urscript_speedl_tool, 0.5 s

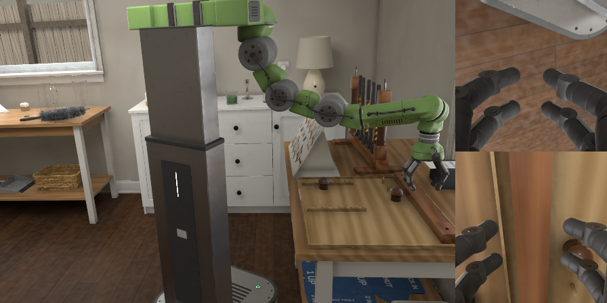R 613 554 1229, 0 100 0, -100 0 9, 60, tips 19 -38 147, 18 38 147, -18 38 147, -18 -38 147. L -306 942 1707, -19 93 -30, -22 -34 -91, 20, tips 18 18 146, 18 -18 146, -18 -18 146, -18 18 146. Base. Camera 1402, -2 31 95, 100 5 0

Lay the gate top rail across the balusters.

speedl(in_tool([-0.003, 0.002, 0.009, 0.00, 0.00, 0.00]), a=5) # right
rq_move(133) # right
set_thumb([0.000, 0.000, 0.000]) # right
set_index([0.000, 0.000, 0.000]) # right
set_middle([0.000, 0.000, 0.000]) # right
set_ring([0.000, 0.000, 0.000]) # right
speedl(in_tool([0.000, 0.000, 0.000, 0.00, 0.00, 0.00]), a=5) # left
rq_move(214) # left
set_thumb([0.000, 0.000, 0.000]) # left
set_index([0.000, 0.000, 0.000]) # left
set_middle([0.000, 0.000, 0.000]) # left
set_ring([0.000, 0.000, 0.000]) # left
set_base([0.000, 0.000, 0.000])
